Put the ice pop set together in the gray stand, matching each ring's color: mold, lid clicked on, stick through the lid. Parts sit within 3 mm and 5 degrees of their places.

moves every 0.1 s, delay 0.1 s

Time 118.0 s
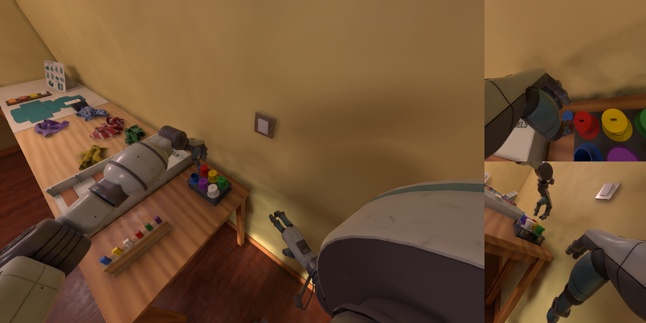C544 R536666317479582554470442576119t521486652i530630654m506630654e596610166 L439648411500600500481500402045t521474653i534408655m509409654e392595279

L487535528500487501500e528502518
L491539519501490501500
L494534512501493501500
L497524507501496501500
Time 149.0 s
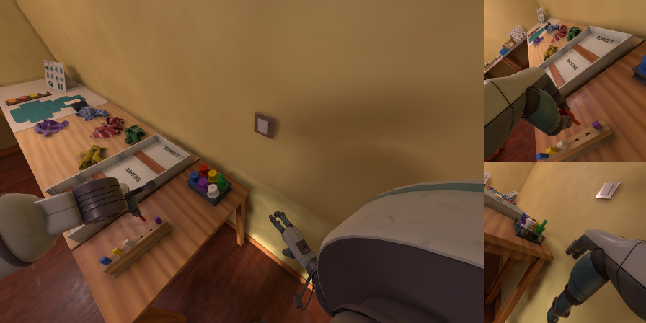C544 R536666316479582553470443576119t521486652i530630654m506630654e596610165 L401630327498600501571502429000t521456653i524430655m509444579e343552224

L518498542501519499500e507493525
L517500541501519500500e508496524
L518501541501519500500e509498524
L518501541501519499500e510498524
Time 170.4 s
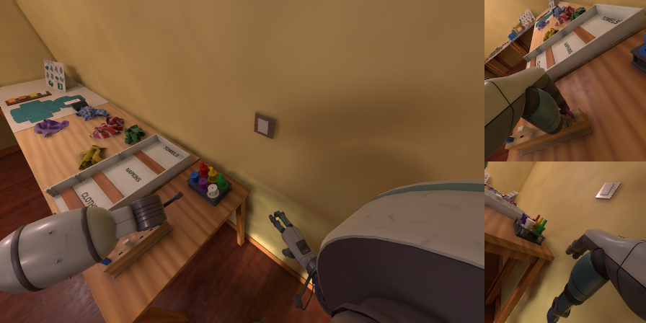C544 R536666316479582553470443576119t521486652i530630654m506630654e596610165 L408659329498600501583502445000t521456653i524429655m509447590e352575236

L500490500t502486496m500500496
L500479500m500500496
L500466500e494483500
L501458501500501500500m500500496e494478501
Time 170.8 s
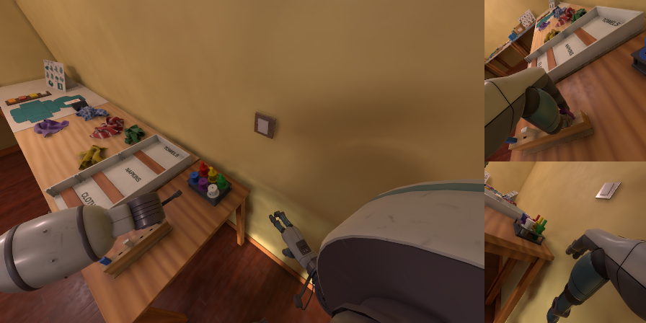C544 R536666316479582553470443576119t521486652i530630654m506630654e596610165 L408655329498600501583502445000t521456653i524429655m509446585e351573236

L503458506500504500500e495477502
L506464512500508500500m500499497e497479504
L510479517499514500500e499485507
L513493522499517500500e501491508
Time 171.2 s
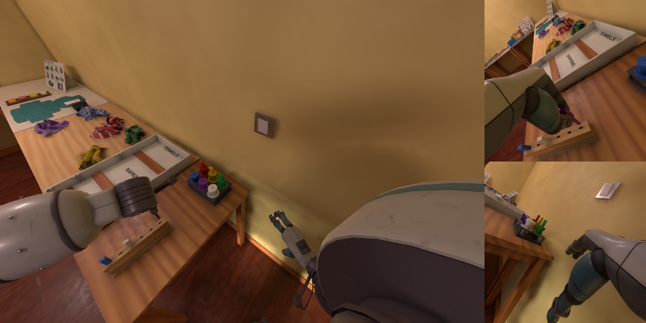C544 R536666317479582553470443576119t521486652i530630654m506630654e596610165 L410638331498600502580503440000t521456653i524429655m509446581e349564237

L513499524500518500500m500499498e502494508
L514498525501519499500e502494507
L514499524501519499500e502495507
L513499524501519499500e502495508
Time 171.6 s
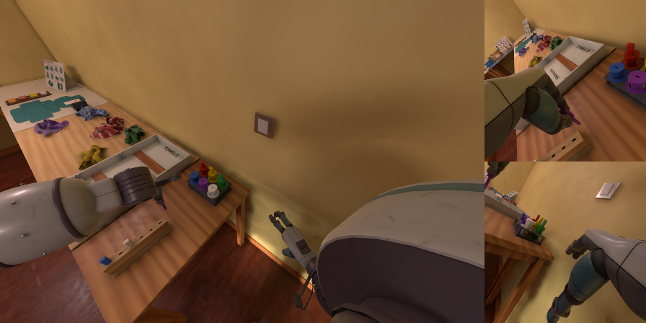C544 R536667316479582553470443576119t521486652i530630654m506630654e596610165 L415635341498600501561502421000t521456653i524429655m509444579e350561241

L513499524500519499500e503495508
L514500524500519499500e504495509
L514498525501519499500e504494510
L514500524501519499500e504495511
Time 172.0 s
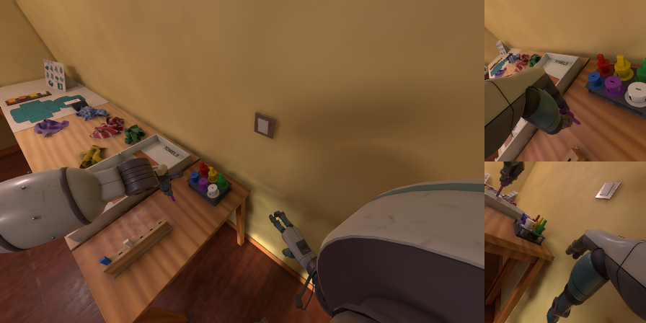C544 R536666317479582553470443576119t521486652i530630654m506630654e596610165 L421635351499600501537501407000t521456653i524429655m509444578e351558245

L514500524501519499500e505495512
L513498525501519499500e506493513
L513499524501518499500e507493514
L514500524500518499500
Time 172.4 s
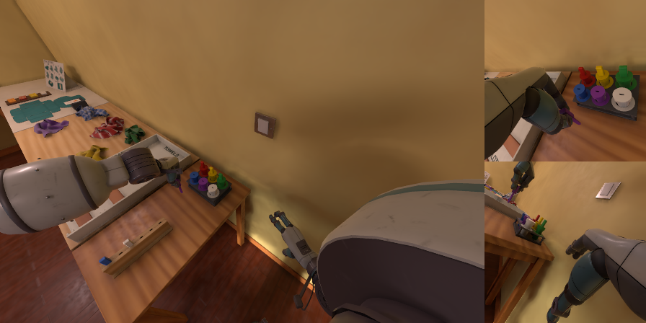C544 R536666316479582553470443576119t521486652i530630654m506630654e596609165 L427634362499600502509502400000t521456653i524429655m509444578e353555251

L513499525500519500500
L513499525501519500500
L513500524501518499500
L513500523500518499500
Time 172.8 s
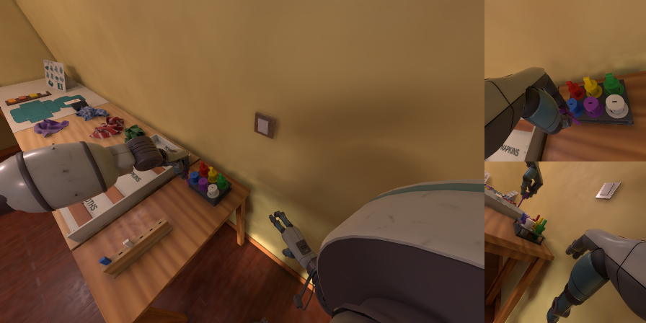C544 R536666316479582553470443576119t521486652i530630654m506630654e596610165 L433634372500600502481502402000t521456653i524429655m509444578e358551259

L512500522500517499500e514491521
L511501520500515499500
L509501515500512500500
L506500510501508500500
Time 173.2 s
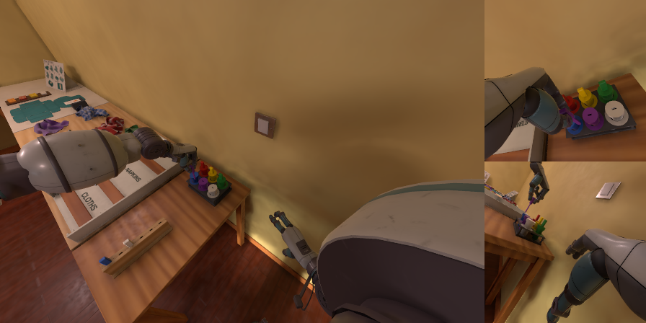C544 R536666316479582553470443576119t521486652i530630654m506630654e596609165 L438634382501600501457501410000t521456653i524429655m509444578e364548268

L502499505
hold
hold
hold
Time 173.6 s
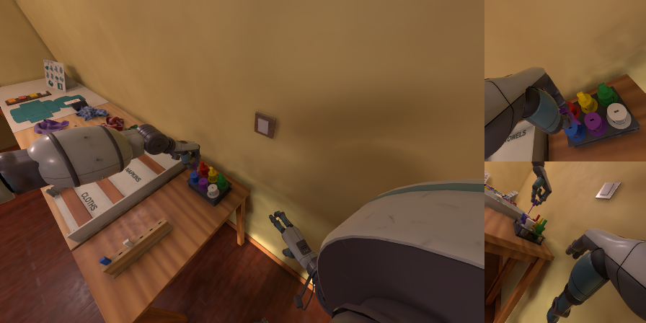C544 R536666316479582553470443576119t521486652i530630654m506630654e596609165 L440634385501600502451502413000t521456653i524429655m509444578e366549270

hold
hold
L509501494
L517502489500500499500
L518504490e502499502
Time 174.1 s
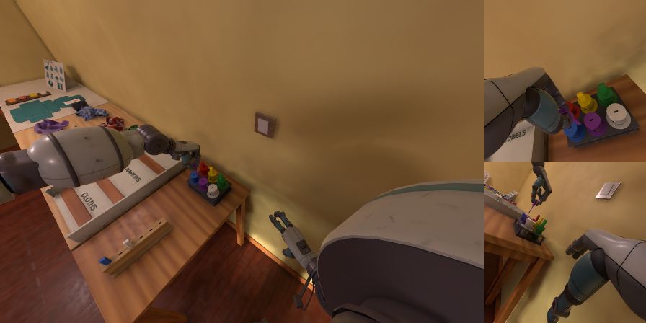C544 R536666316479582553470443576119t521486652i530630654m506630654e597609165 L441634384501600502451502413000t521456653i524429655m509444578e366549270

L513504493
L507504497
L502507498
L500508500
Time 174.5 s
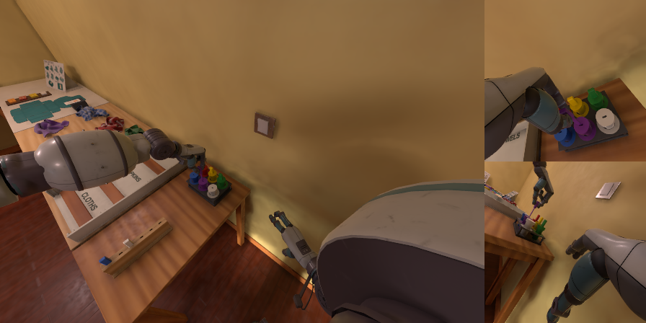C544 R536666316479582553470443576119t521486652i530630654m506630654e596610165 L447636381502600502451503413000t521456653i524429655m509444578e366550271

L500508500
L500506500
hold
hold
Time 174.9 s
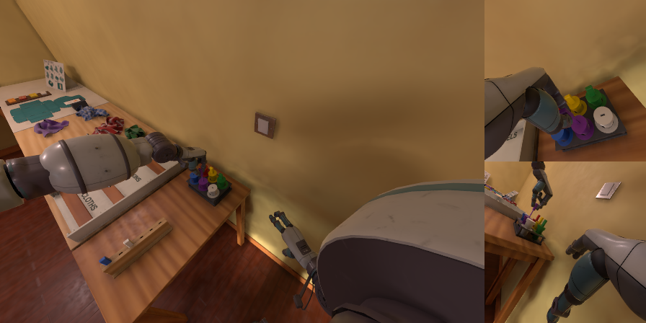C544 R536666316479582553470443576119t521486652i530630654m506630654e596610165 L447639380502600502451503413000t521456653i524429655m509444578e366552271

hold
L500508500
L500517500
L500524500
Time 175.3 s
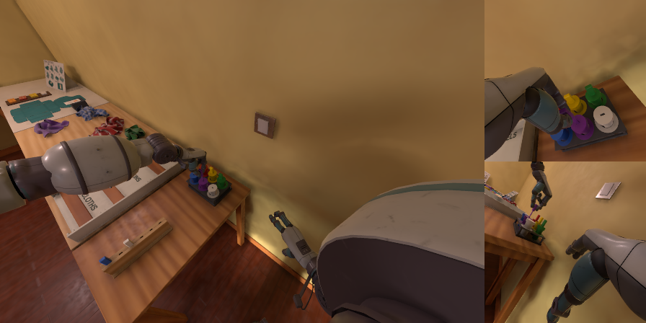C544 R536666317479582553470443576119t521486652i530630654m506630654e596610165 L447641381502600502451503413000t521456653i524429655m509444578e367552271

L499523500e503511502
L499517500
L499510500t502489497i502511497
L500506500t501496499i501504499
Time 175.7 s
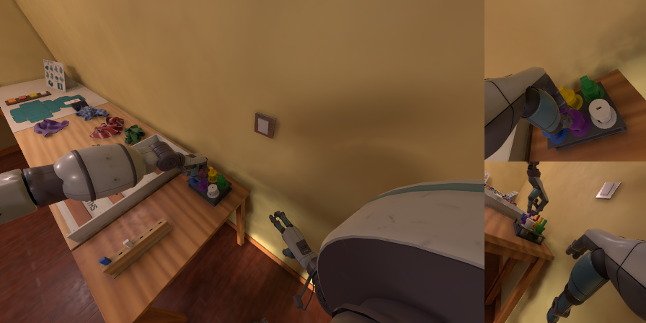C544 R536666316479582553470443576119t521486652i530630654m506630654e597609165 L447650380502600502451503413000t521456653i524429655m509444578e368557271

L500505499t500501500i500500499
Li500499500
L500502500t500501500
Lt500501500i500499500
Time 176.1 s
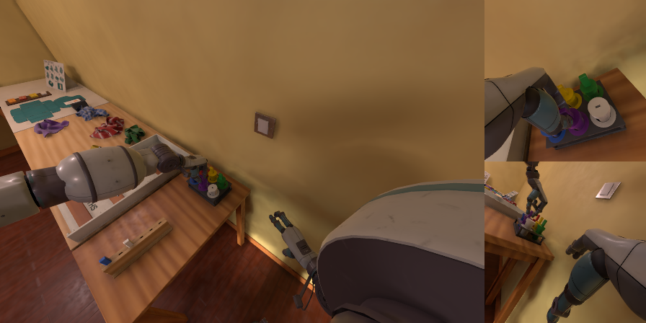C544 R536666316479582553470443576119t521486652i530630654m506630654e596609165 L447651380502600502451503413001t521458653i524427655m509444578e368559272

Lt500503500i499498500
Lt500507500i499493499m500501503
Lm500501505
Lt500503500m500503507
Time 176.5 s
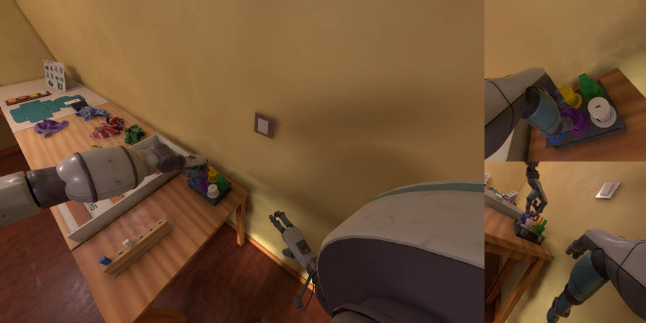C544 R536666316479582553470443576119t521486652i530630654m506630654e596609165 L447651381502600502451503413008t521462653i524423655m509445580e368559271

Lm500500508
hold
L500494500m500500504
L500483500m500500503
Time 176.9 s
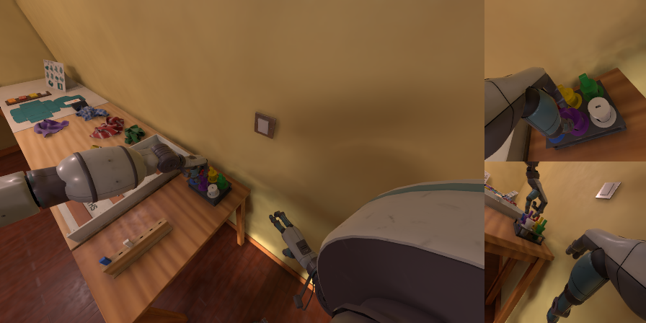C544 R536666316479582553470443576119t521486652i530630654m506630654e596609165 L447651380502600502451503413011t521464653i523420655m509446589e368559271

L498472497500498500500t500502500i499498500m500500503
L494466492499495500500e490478491
L487473483499491500500m500499502
L479487474500486501500i500499500
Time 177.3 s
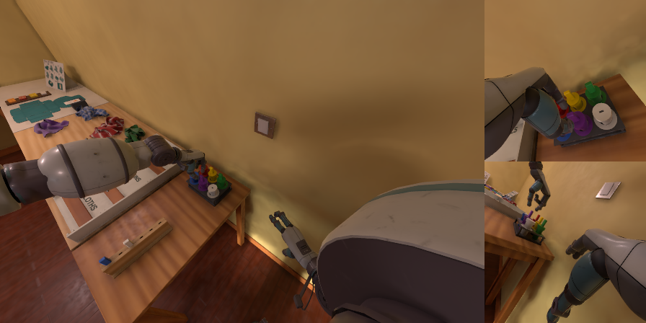C544 R536666316479582553470443576119t521486652i530630654m506630654e596610165 L445639378502600502456502410013t521465653i523418655m509446592e365553269

L475502467499482500500
L474503467500481500500
L474504468500481500500e482509468
L475506468499481501500e484508470
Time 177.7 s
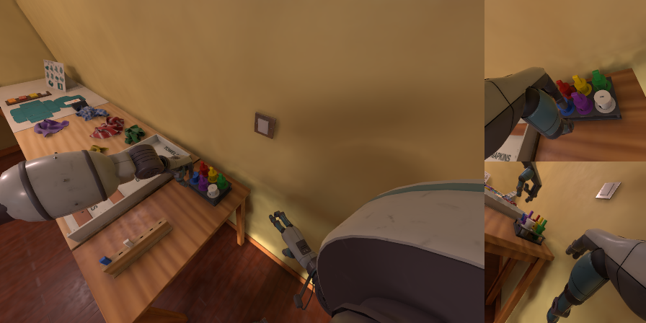C544 R536666317479582553470443576119t521486652i530630654m506630654e597610165 L435638365501600502481502402014t521466653i523417655m509445593e356554256

L475505468499481501500e486509470
L475506467499481500500e487510470
L474505467499481500500e488508471
L475506467499481501500e490508472
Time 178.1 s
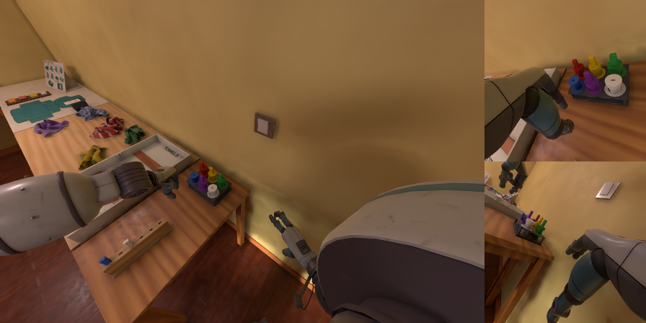C544 R536666316479582553470443576119t521486652i530630654m506630654e597609165 L423640351501600502509502400014t521466653i523417655m509445593e350558242

L475505468499482501500e491507473
L475505468499482501500e492506473
L475507467499481500500e493506474
L474504468499481500500
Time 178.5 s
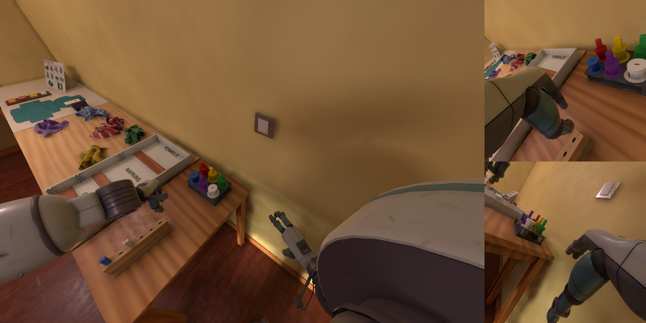C544 R536666316479582553470443576119t521486652i530630654m506630654e597609165 L413643336500600502537501407014t521466653i523417655m509445593e345562229

L474506467498481501500
L475506468499481501500
L475506468499481500500e496502476
L474505468499481500500e496500477
